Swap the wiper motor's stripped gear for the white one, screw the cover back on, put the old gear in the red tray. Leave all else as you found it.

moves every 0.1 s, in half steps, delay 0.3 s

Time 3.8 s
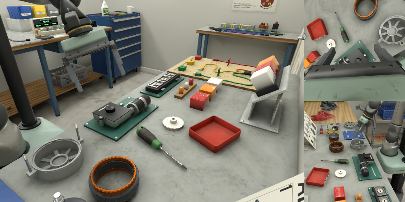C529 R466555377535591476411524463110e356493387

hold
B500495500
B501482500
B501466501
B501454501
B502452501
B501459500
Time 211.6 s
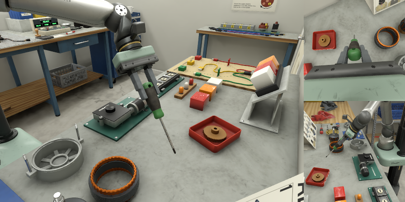C529 R500564370541577451422501438031e393501368

R475574530
R477574526501500502500
R482570520
R489560512
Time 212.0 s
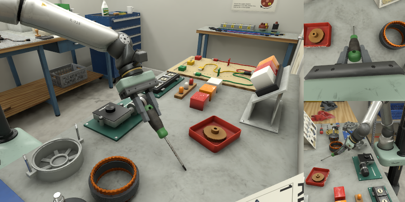C529 R499581371542576450423500436032e396503369

R494546509
R496532505
R497516502
hold
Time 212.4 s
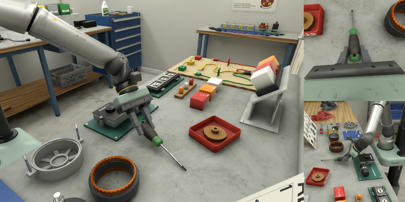C529 R496596375542576450423500436032e400506372

hold
R500502500501500502522
hold
hold
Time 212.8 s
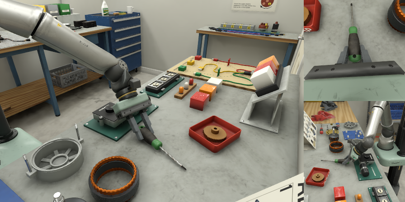C529 R495600376542575450424500436031e402507373

hold
R498488501
R495472503
R491450509500500500536
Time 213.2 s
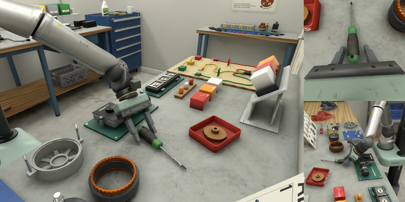C529 R495601376542576450424500436053e402507373

R487428516
R478416528
R469416536
R464418542
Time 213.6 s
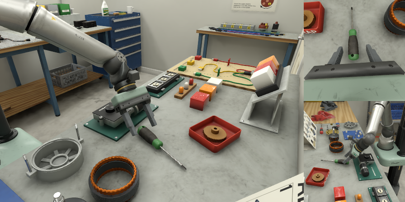C529 R494592377542576450424500436080e399505372

R462420546
R462424546
R465430544
R471442535
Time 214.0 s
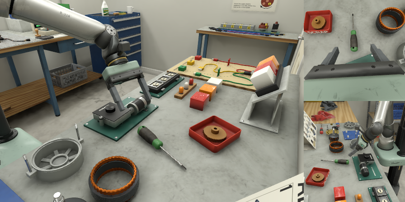C529 R487574386542576450424500435089e389500373

R480460524
R489480512
hold
R500498500
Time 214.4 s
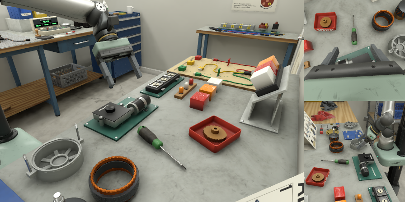C529 R480560394542576450424500435089e382498374

hold
hold
hold
hold
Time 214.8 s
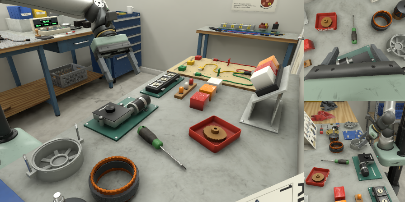C529 R479558395542576450424500435089e381497374

hold
hold
hold
hold
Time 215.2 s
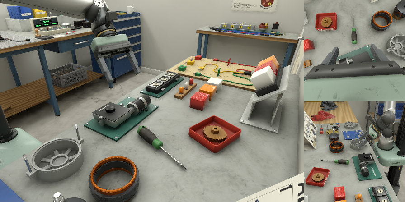C529 R479558395542576450424500436089e381497374

hold
hold
hold
hold
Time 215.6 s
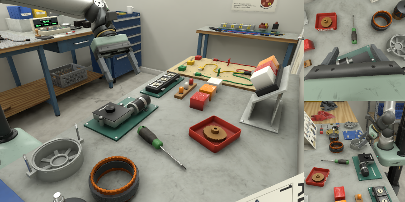C529 R479558395542576450424500436089e381497374

done
